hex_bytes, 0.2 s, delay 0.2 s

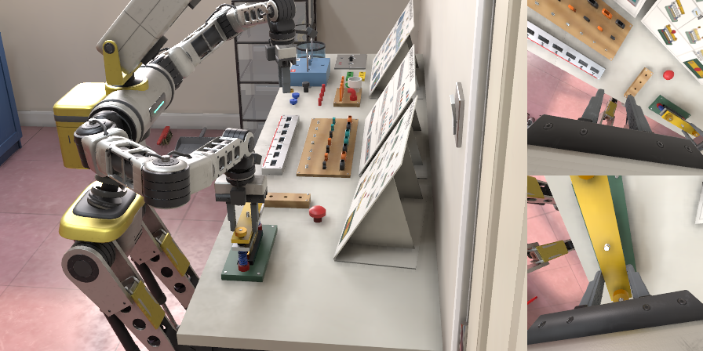R -91 878 1501, 0 100 0, 99 0 -17, 40. L 20 697 1927, 0 100 0, 17 0 -99, 39. Base. Camera 986, -2 45 89, 100 5 0

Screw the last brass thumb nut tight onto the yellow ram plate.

7CC82380C800800800FEE800800800800800800A4D800800800
